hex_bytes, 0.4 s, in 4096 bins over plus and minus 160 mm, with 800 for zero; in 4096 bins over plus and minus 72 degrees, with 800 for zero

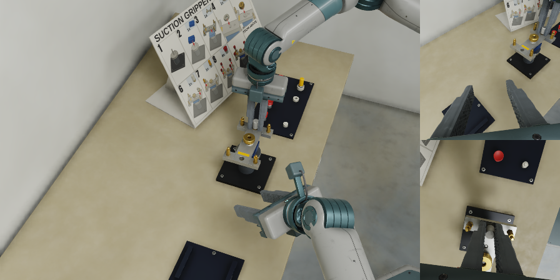R 127 1075 1019, 0 100 0, 96 0 -29, 16. L 97 969 689, -41 68 61, 83 0 56, 58. Base. Camera 2062, 0 75 67, 100 -1 0

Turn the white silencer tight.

7F6804800800800800CD38008008008008008008C6800800800
